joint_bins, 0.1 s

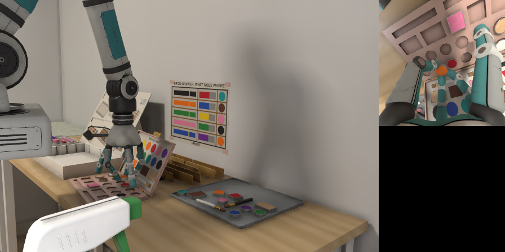R joints -24 23 138 -1 19 9, 374 140 55, 0 0 -100, 96 27 0, 24, tips 0 -21 146, 93 -30 143, 11 15 147, -12 16 146, -97 -31 142. Torso joints 681. Base. Camera 111 -809 347, 44 89 -15, 90 -44 2

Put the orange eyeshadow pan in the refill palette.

120 133 122 126 129 147 15 128 128 128 128 128 128 128 128 128 128 128 128 128 128 128 128 128 128 128
